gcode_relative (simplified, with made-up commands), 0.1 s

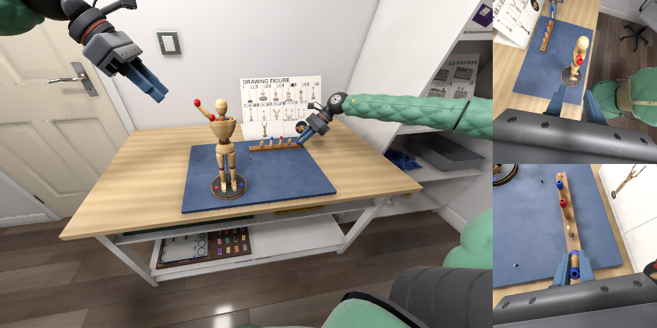R 720 -470 55, 8 61 -79, 99 -13 0, 15. L 584 46 358, -8 -57 -82, -99 13 0, 35. Camera 141 -27 486, 73 -22 -65, -29 -96 0

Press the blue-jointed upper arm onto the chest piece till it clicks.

T1 G91 G1 X0.0 Y0.0 Z0.0 A0.0 B0.0 C0.0 S0.2
